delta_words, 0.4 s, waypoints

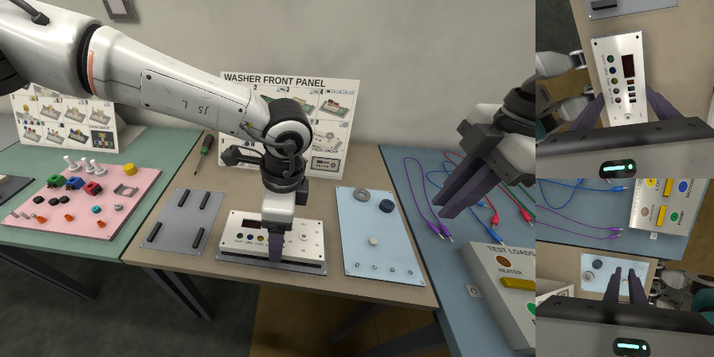R 325 305 236, 0 100 0, -15 0 -99, 17. L 22 404 238, 0 100 0, 14 0 99, 93. Base. Camera 451, 0 70 71, 100 0 0

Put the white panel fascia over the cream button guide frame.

L down 9 close 10 B500500500
